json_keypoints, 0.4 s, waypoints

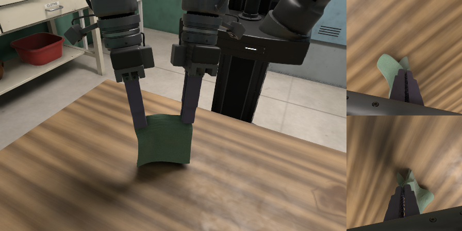R 694 -49 868, 11 24 -96, -77 -59 -24, 5. L 635 28 868, 27 5 -96, 77 59 24, 3. Camera 1018 168 1174, -73 -33 -60, -44 90 4
{"right": {"points": [680.9, -78.2, 983.8, 703.8, -41.4, 871.2, 684.6, -56.2, 865.3]}, "left": {"points": [603.3, 21.9, 983.8, 644.2, 34.3, 871.1, 626.5, 20.8, 865.5]}}

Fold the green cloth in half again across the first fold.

{"right": {"points": [667.7, -88.1, 977.1, 690.9, -51.7, 864.7, 675.5, -63.3, 859.5]}, "left": {"points": [591.1, 12.2, 977.3, 633.4, 26.8, 865.3, 614.9, 12.8, 859.1]}}
